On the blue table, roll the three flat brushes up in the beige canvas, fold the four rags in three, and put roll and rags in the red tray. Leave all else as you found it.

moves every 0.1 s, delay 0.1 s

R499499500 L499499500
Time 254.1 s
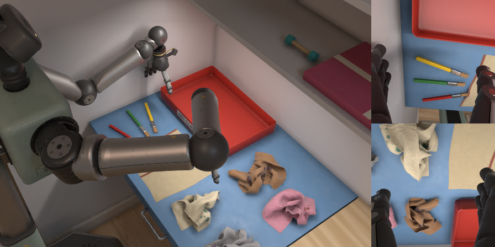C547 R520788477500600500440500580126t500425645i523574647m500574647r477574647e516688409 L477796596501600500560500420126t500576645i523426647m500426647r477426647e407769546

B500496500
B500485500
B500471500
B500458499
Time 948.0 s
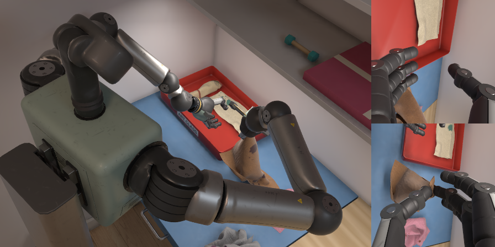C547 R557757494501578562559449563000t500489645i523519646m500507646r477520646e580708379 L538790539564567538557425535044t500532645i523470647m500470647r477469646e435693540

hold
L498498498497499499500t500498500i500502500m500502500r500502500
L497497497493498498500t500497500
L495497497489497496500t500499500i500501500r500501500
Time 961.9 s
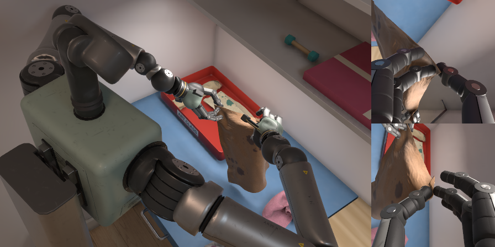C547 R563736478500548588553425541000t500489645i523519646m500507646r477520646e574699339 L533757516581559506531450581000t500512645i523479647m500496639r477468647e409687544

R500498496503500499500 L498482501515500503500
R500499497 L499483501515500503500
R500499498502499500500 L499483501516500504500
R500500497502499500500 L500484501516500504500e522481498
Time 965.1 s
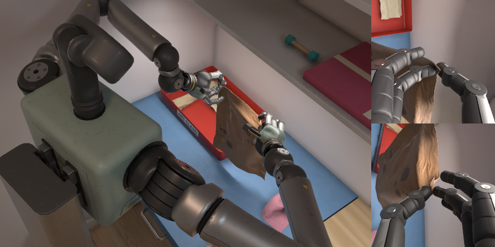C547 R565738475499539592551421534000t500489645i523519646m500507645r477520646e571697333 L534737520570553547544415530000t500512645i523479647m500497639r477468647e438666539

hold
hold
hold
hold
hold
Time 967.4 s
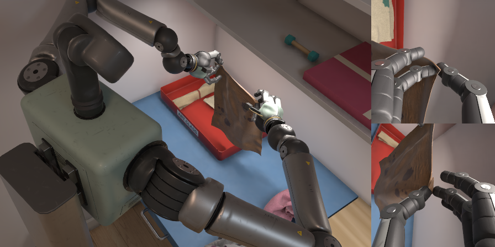C547 R564735499489533594546418534000t500489645i523519646m500506645r477520646e576711355 L533735544564553557540415535000t500512645i523479647m500497639r477468647e426666542

hold
L500500500
R500499499 L500500499
hold
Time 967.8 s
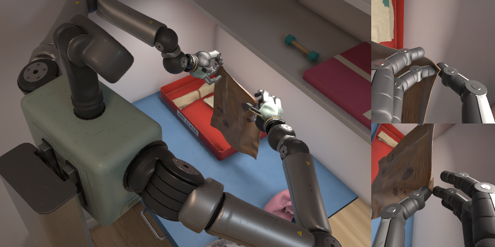C547 R564735499489533594546418534000t500489645i523519646m500506645r477520646e576711355 L533735544564553557540415535000t500512645i523479647m500497639r477468647e426666542

R499499499
hold
hold
hold
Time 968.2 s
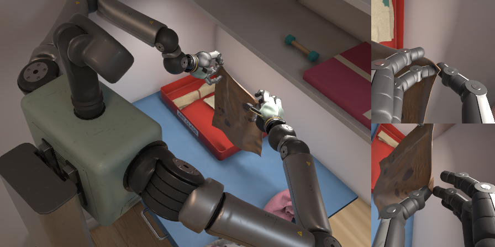C547 R564735499489533594546418534000t500489645i523519646m500506645r477520646e576711355 L533735544564553557540415535000t500512645i523479647m500497639r477468647e426666542

hold
Re502501502 Le500501499
Re503503502 Le499503499
R499498499e502506502 L499498499e499505499
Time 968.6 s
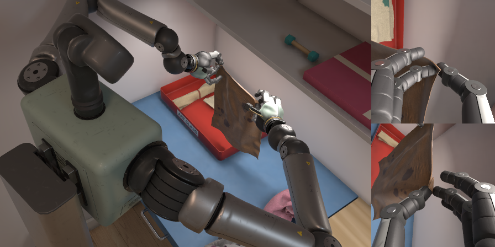C547 R564736499489533594546418535000t500489645i523519646m500506645r477520646e577711355 L533735544564553557540415534000t500512645i523479647m500497639r477468647e426667542

Re502509502 Le499506499
Re503510503 Le499507498
Re503512503 Le499508497
Re503513503 Le498509498
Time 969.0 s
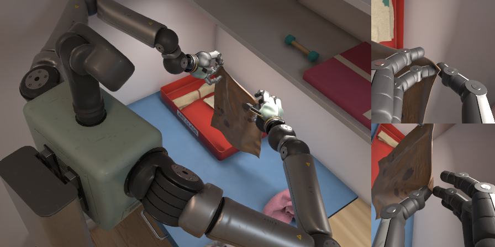C547 R564735499489533594546418534000t500489645i523519646m500506645r477520646e578716355 L533735544564553556540415535000t500512645i523479647m500497639r477468647e426669541

R499498500e503512504 Le498510498
Re503512504 Le498510498
Re503513504 Le498509498
Re503513504 Le498510497
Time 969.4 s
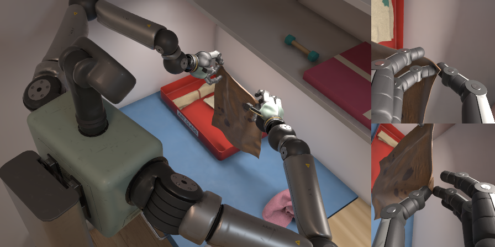C547 R564735499489533594546418534000t500489645i523519646m500506645r477520646e579721356 L533735544564553556540415534000t500512645i523479647m500497639r477468647e425673540

Re503513504 Le498511497
Re503514504 Le498511497
Re503514505 Le498511497
Re502512504 Le498509498
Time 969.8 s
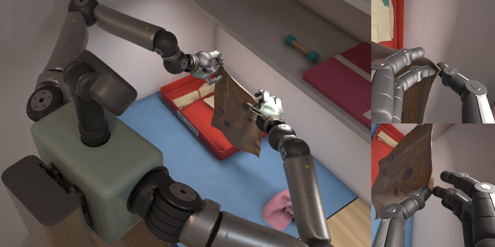C547 R564735499489533594546418534000t500489645i523519646m500506645r477520646e580726357 L533735544564553557540415534000t500512645i523479647m500497639r477468647e424678539

R499500500e502509503 Le499507498
Re502505503
L498500499
R499499499
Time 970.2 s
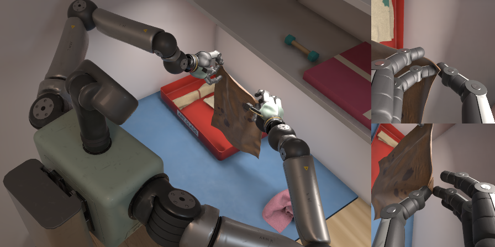C547 R564735499489533594546418534000t500489645i523519646m500506645r477520646e580729358 L533735544563553557540415534000t500512645i523479647m500497639r477468647e423680538

hold
hold
hold
L499500500
hold
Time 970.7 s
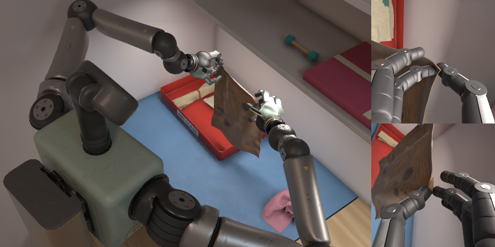C547 R564735499489533594546418534000t500489645i523519646m500506645r477520646e580729358 L533735544563553557540415534000t500512645i523479647m500497639r477468647e423680538

R498499501 L498499501
R496499505501499500500 L496499505
R494499510 L494499510499498500500
R492500517 L492500517499497500500
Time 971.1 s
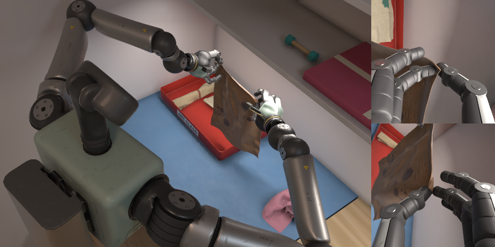C547 R563735501488533594546418534000t500489645i523519646m500506645r477520646e581730360 L532735547563553557539415535000t500512645i523479647m500497639r477468647e421680538

R491500522 L491500522500497500500
R491500524501500500500 L491501524500496500500
R491500523501499500500 L491500523500496499500
R493499522501499500500 L492500522500497499500
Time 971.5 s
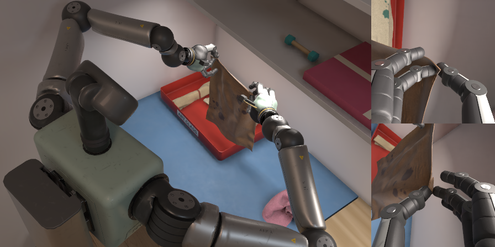C547 R560736511488532594546418534000t500489645i523519646m500506645r477520646e581732371 L529735557560553560537415538000t500512645i523479647m500497639r477468647e416683540

R493499522 L492500522500497500500
R493500523501500500500 L492500523500496500500
R493500522 L493500522500496500500
R493501522501499500500 L493500522500496500500e496501500
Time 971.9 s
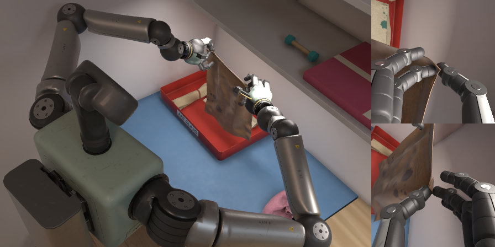C547 R557736522487531594546418533000t500489645i523519646m500506645r477520646e581735382 L526736567557553563535415540000t500512645i523479647m500497639r477468647e413685541

R494501522 L494500522500496500500
R494501523 L494500523500497500500
R494501523500500501500 L493502524499497501500
R493504525 L492504525498497501500
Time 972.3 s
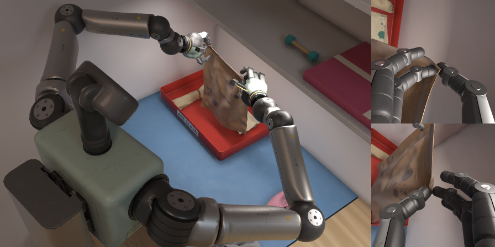C547 R554737532486530594546418534000t500489645i523519646m500506645r477520646e579736392 L523736577553554566533416542000t500512645i523479647m500497639r477468647e411686541

R493506525499500501500e495500525 L493506525498497501500
R495508522499500501500 L496508523499497501500
R499509519 L499509519499497502500
R503511514499500501500 L503510513498498502500
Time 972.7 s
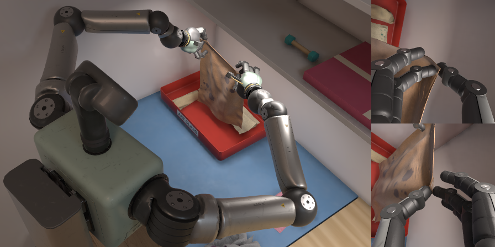C547 R552741543485532594547419535000t500489646i523519646m500506645r477520646e577737402 L521740588549557566533418546000t500512645i523479647m500497639r477468647e411689541

R507513509499500502500 L507511510497499502500
R510516507499501502500 L509515509496500503500
R510518507499501502500 L510518508496500503500
R508515506 L508515506497500502500
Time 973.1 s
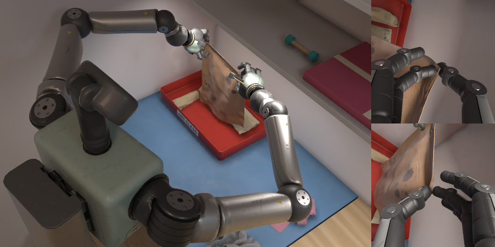C547 R556747548485533593549421536000t500489646i523519646m500506645r477520646e575739406 L525747593546562563536422551000t500512645i523479647m500497639r477468647e417691542

R506512503500500501500 L506511504498500502500
R503505500 L503504501
R501500499500500500500
L499499498
